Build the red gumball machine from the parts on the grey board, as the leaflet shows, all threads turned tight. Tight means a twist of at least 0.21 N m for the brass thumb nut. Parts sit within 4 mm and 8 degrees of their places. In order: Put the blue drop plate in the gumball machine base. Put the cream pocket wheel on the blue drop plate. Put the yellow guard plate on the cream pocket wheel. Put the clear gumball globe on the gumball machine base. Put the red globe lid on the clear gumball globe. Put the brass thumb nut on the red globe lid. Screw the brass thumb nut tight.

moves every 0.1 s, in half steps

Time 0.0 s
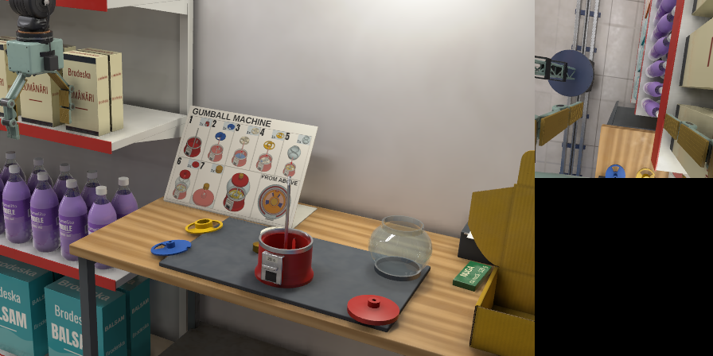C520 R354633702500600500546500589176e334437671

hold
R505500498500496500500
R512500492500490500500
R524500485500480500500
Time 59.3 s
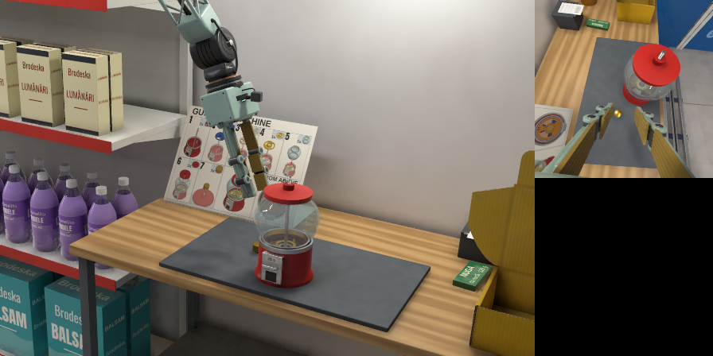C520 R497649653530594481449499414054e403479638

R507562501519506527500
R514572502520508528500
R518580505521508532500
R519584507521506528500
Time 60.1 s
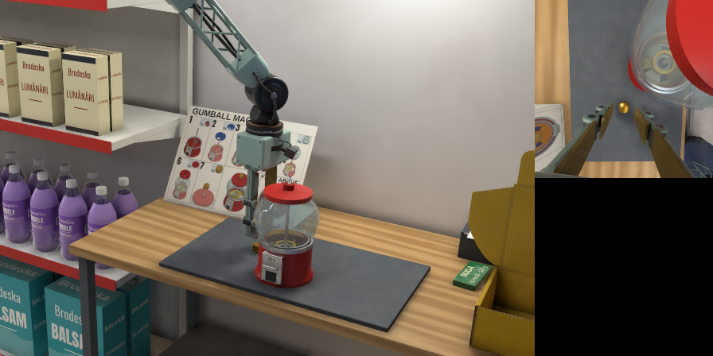C520 R502675656499600499443499418054e420510629

hold
hold
hold
R499518498
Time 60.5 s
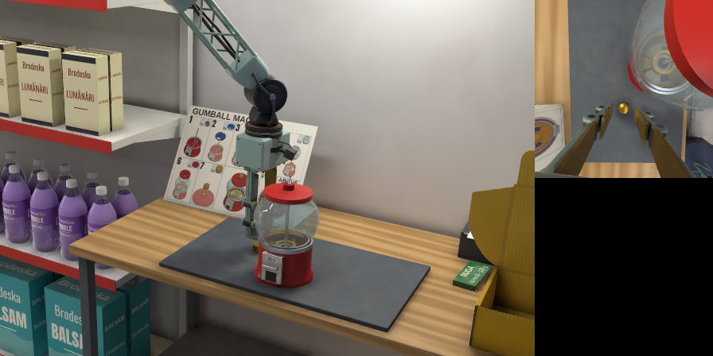C520 R502675655500600500443500418054e421510629

R499536498500500500486
R499546498
R501540502
R500530500
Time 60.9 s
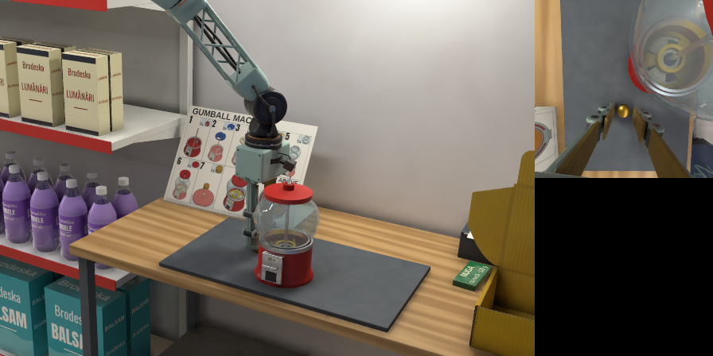C520 R502683655500600500443500418040e422516629

R500522500
R500510500
hold
hold
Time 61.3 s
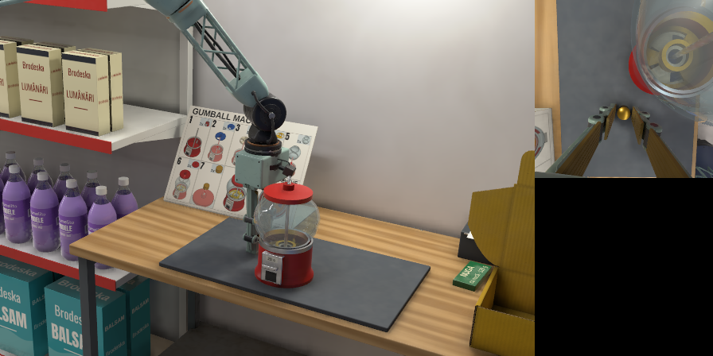C520 R502686655500600500443500418040e423518629

R500498500500500500460
hold
hold
hold
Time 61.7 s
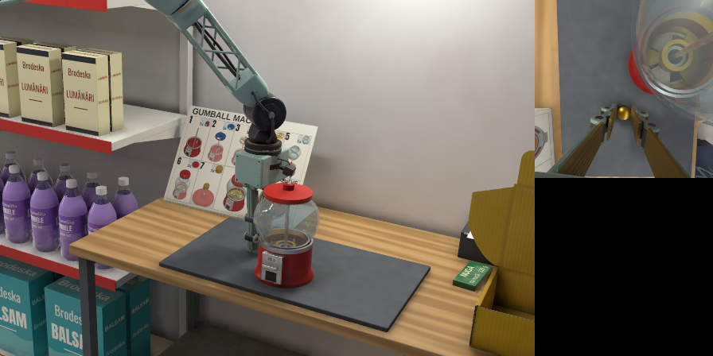C520 R502686655500600500443500418030e423518629

hold
hold
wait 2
R500492500
R500478500
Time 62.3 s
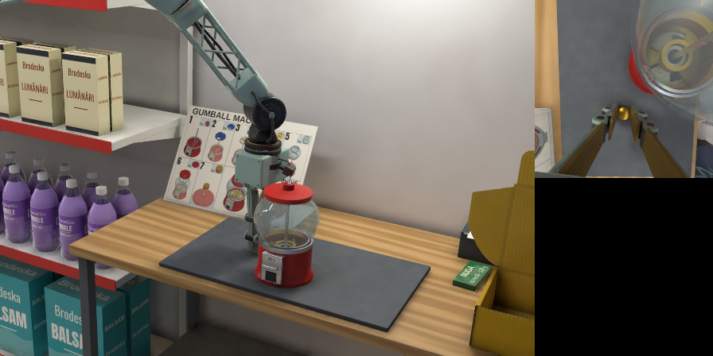C520 R502686655500600500443500418029e423517629

R499452498
R499430498500498500500
R497406499500494500500
R497392497499488503500
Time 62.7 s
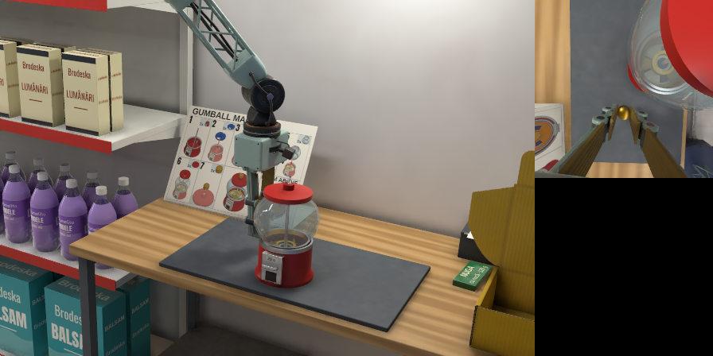C520 R501673655502600500444501417029e419506628

R498384496499484503500
R499386494499482503500
R501386488497482503500
R504388480497480503500
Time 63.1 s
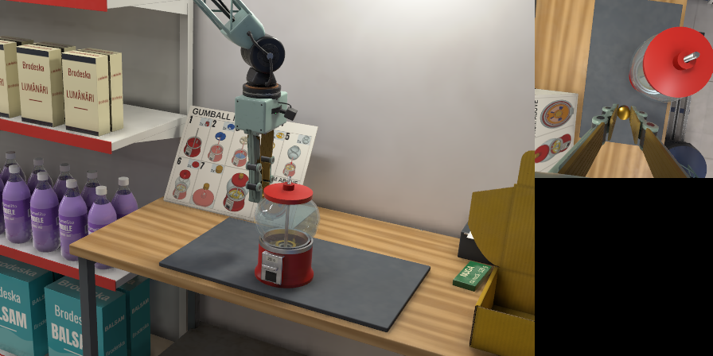C520 R501649654502600500455501411029e413488625

R512394464500480504500
R520404447500480504500
R532420430500482504500
R543436421499482503500
